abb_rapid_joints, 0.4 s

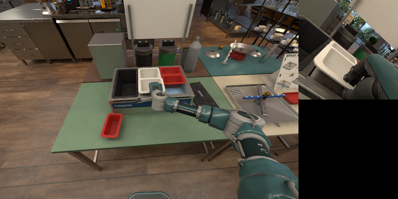R joints 59 33 -83 95 -3 -59 82, 668 -39 200, 48 1 -88, 88 7 48, 0, tips 15 39 124, 22 53 126, 4 54 125, -12 55 121, -26 53 109. Torso joints 803. Base. Head -2 49. Camera 134 -5 742, 66 -2 -75, -3 -100 0
MoveAbsJ [59.1,32.5,-82.6,94.5,-2.5,-58.8,82.0], vmax, fine, tool0;
g_MoveTo 0.0;
Set_thumb [15.5,38.8,124.3];
Set_index [22.3,52.8,125.6];
Set_middle [4.0,54.2,125.1];
Set_ring [-12.2,55.1,121.4];
Set_little [-26.4,52.9,109.2];
Set_torso [803.3];
Set_base [0.0,0.0,0.0];
Set_head [-1.6,48.7];

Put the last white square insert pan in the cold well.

MoveAbsJ [59.5,31.9,-82.9,93.7,-0.4,-59.2,80.5], vmax, fine, tool0;
Set_thumb [17.0,55.6,118.1];
Set_index [20.2,39.3,119.5];
Set_middle [4.1,52.5,123.8];
Set_ring [-11.9,52.1,120.3];
Set_little [-25.9,52.1,109.0];
